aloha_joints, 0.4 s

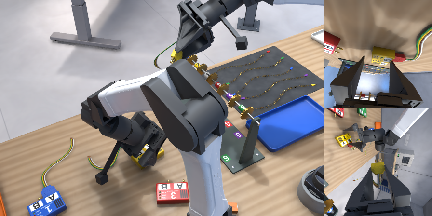R joints 41 23 68 31 58 60, 380 137 280, 20 88 -44, -10 47 88, 34. L joints -10 13 114 61 52 -102, 352 280 27, -1 -63 -78, 100 1 -2, 68. Camera -134 586 757, 57 -43 -70, -61 -79 -1
[-0.176, 0.224, 1.996, 1.072, 0.906, -1.785, 0.91, 0.710, 0.406, 1.179, 0.534, 1.008, 1.050, 0.46]

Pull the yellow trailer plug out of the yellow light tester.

[-0.176, 0.200, 1.942, 1.128, 0.909, -1.781, 0.91, 0.710, 0.406, 1.179, 0.534, 1.008, 1.050, 0.32]
